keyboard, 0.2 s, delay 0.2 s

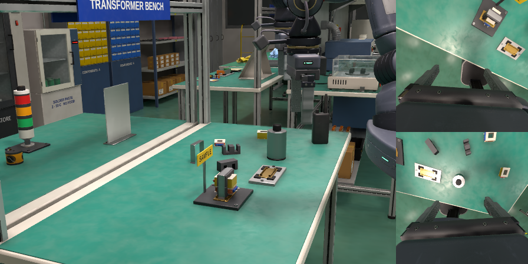R 257 166 1354, 0 100 0, 4 0 100, 110. L 210 192 911, 0 100 0, 4 0 100, 110. Base. Camera 429, -1 24 97, 100 2 0

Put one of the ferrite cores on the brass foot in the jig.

B 13 20 -0.1
